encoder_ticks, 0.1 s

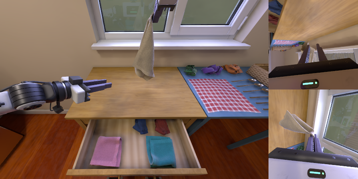R joints 124 21 -90 81 -103 83 -30, 628 -88 1228, 74 0 -67, 67 0 74, 3. L joints 71 75 -80 133 45 -28 41, 498 137 985, 69 -59 -42, 65 76 -1, 30. Torso joints 318. Base. Head 0 45. Camera 151 0 1290, 71 0 -71, 0 -100 0
3454,2290,1029,2969,881,2998,1711,3,2854,2896,1139,3565,2557,1726,2513,30,318,0,0,2048,2047,2560

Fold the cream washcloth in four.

3454,2290,1029,2968,881,2998,1712,3,2894,2893,1114,3533,2666,1759,2405,30,318,0,0,2048,2047,2560
